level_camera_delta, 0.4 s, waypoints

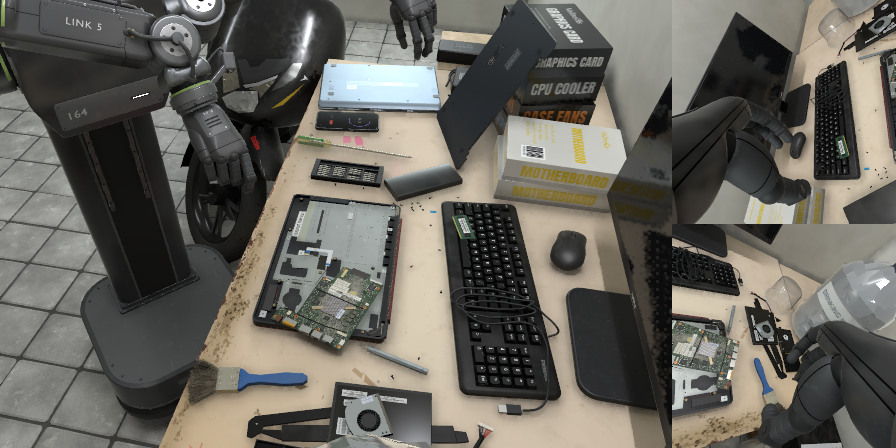R -146 518 632, 1 100 2, 62 1 -78, 31, tips 13 9 95, 13 70 95, 5 37 62, -9 33 55, -18 33 50. L 140 460 940, 21 98 -1, -46 11 88, 41, tips 13 -12 105, 20 -64 106, 5 -67 105, -9 -34 56, -18 -33 50. Camera 798, 0 69 72, 100 -1 0

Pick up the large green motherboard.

R555568491503483496498t500501496i500499497m500500499r500501500l500500500 L551498482501517462491t500494499i500504499m500506499r500500501l501501500
